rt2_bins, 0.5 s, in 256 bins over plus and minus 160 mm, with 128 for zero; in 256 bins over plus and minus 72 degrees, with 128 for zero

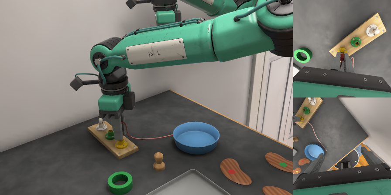R 575 -48 1039, 0 0 -100, 0 -100 0, 110. L 713 144 891, 0 1 -100, -26 -97 -1, 11. Camera 633 797 1307, 1 -90 -44, -100 2 -6

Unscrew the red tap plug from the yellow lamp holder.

0 128 128 128 128 128 128 0 128 128 128 127 127 232 236
